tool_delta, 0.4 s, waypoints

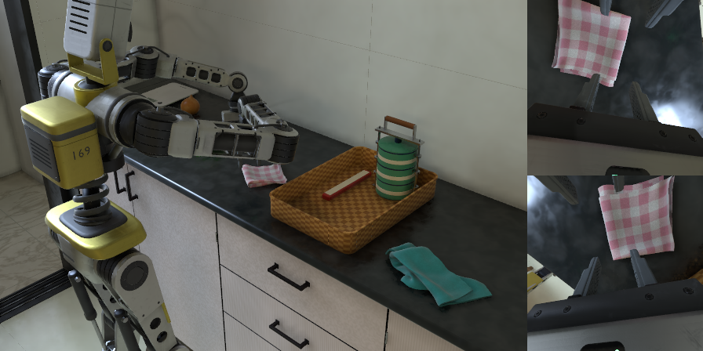R -63 879 1672, -5 97 23, 98 0 19, 46. L -86 878 1767, 5 97 -24, -98 0 -20, 46. Base. Camera 962, -1 48 87, 100 2 0

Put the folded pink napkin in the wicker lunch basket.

R482502564499500502499 L482495565498500503500
